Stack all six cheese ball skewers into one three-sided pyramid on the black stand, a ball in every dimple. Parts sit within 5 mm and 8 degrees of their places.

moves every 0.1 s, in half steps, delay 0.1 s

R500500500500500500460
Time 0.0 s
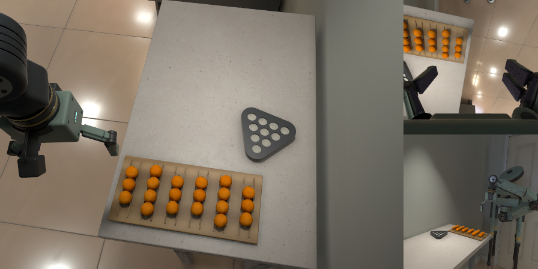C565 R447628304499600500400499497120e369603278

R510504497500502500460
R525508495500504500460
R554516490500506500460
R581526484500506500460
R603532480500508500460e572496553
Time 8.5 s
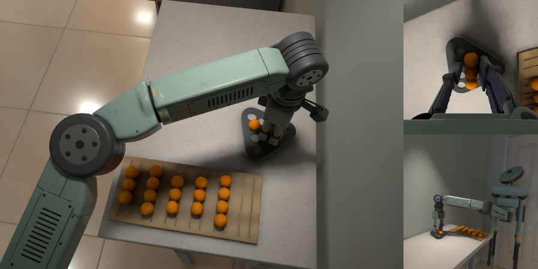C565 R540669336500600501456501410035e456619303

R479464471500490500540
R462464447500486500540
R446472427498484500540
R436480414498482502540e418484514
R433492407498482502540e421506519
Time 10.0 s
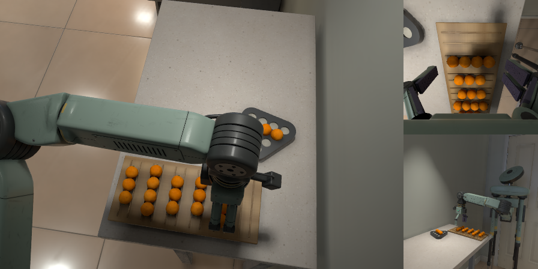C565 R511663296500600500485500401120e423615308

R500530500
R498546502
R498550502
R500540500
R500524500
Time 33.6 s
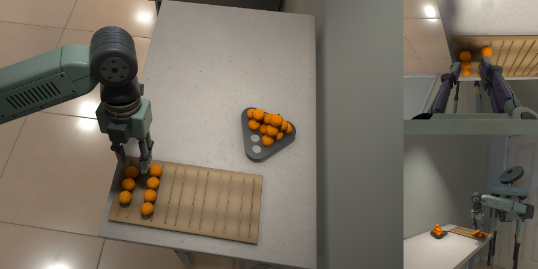C565 R462659313495595468599500485039e383620299

hold
R498500500
hold
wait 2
R500514500
R500530500
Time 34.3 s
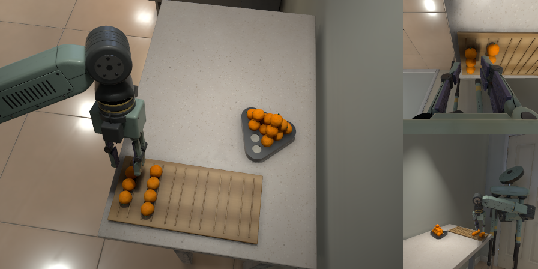C565 R461660313495594466599500485039e383620299

R500546500
R500548500
R500540500
R500524500
R500510502
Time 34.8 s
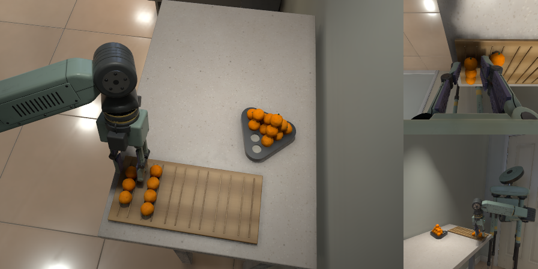C565 R461669313494594466599500485039e382624299

hold
hold
R500500500500500500480
hold
hold
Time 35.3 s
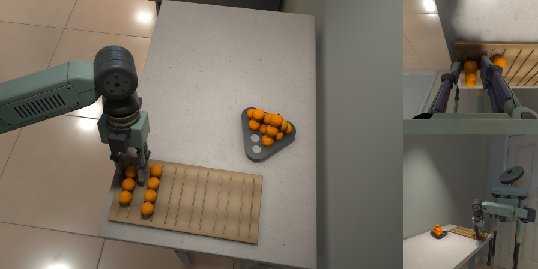C565 R461671313495594466599500485037e381625300

hold
hold
hold
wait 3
R500500500500500500490
hold
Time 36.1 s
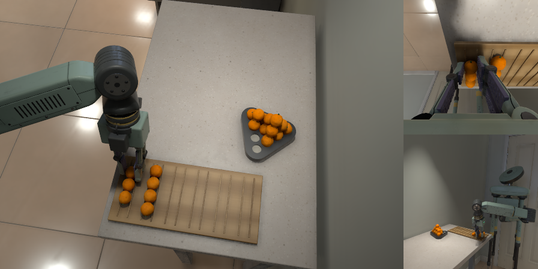C565 R461671313495594466599500485025e381625300

hold
hold
hold
R500484500502502496500
R504466500507504493500
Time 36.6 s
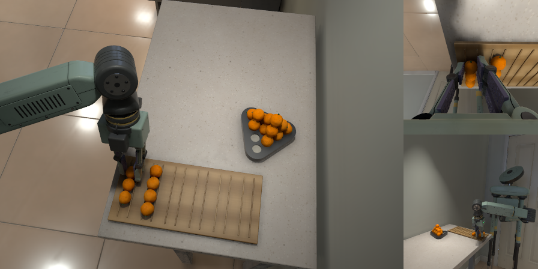C565 R461671313495594466599500485024e381625299

R522452505514508488500
R541446513520514482500
R558446519525516477500
R566450520527516475500
R572460523527516473500
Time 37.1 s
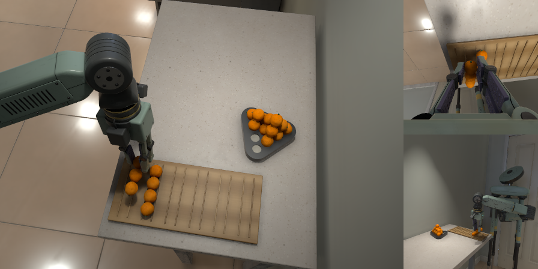C565 R470658316506598482596489474024e384620299

R574468525527516473500
R576480525527516473500
R579488526527516473500
R581492526527516473500
R579494528527516473500e520524517
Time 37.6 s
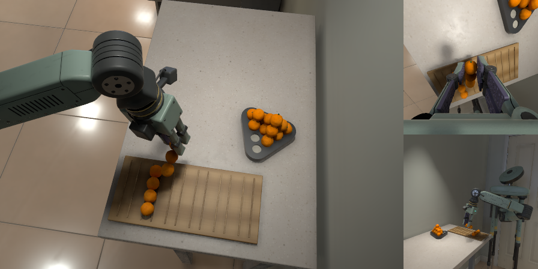C565 R490652322527596503587477456024e390621302

R581494528527518473500e520528519
R581496528529518473500e520528517
R581496526529516473500e520524515
R577496527527516473500e520530515
R579494528527516473500e522534517
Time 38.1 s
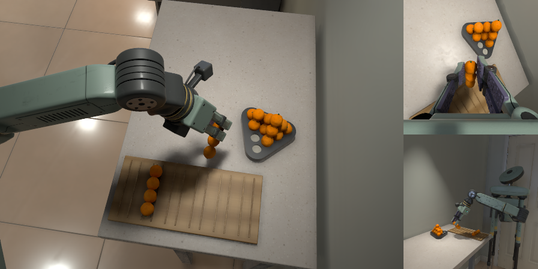C565 R511650329549585520573472437024e396627307

R577496527527516475500
R566498522523514479500
R546500518516510484500
R525500511509504489500
hold
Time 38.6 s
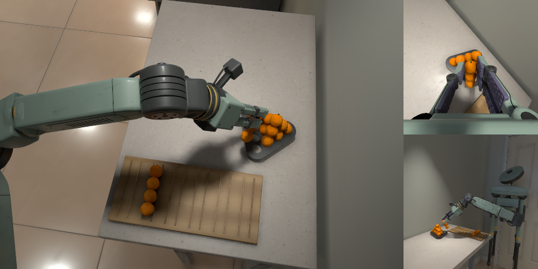C565 R526649335565571527560474425024e400633309

hold
hold
hold
R505516505496498498500
R513530510495496495500
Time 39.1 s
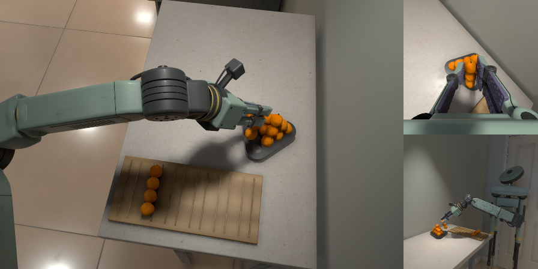C565 R527649336567569528559473424024e400634310

R517540512495496495500
R519540512498498496500
R513530510
R507518505500500498511
R502506502
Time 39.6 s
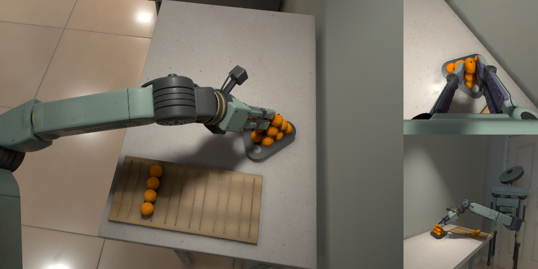C565 R531658339569567528560469426024e402640311

hold
hold
hold
hold
hold
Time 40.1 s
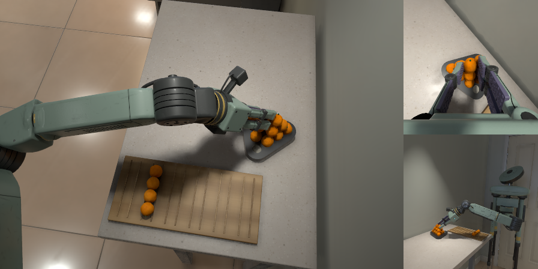C565 R531658339569567528560469426035e402640311

hold
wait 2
R492488497496498503500
R483476492493496507504
R466474484486492512500
R452484478479488520500
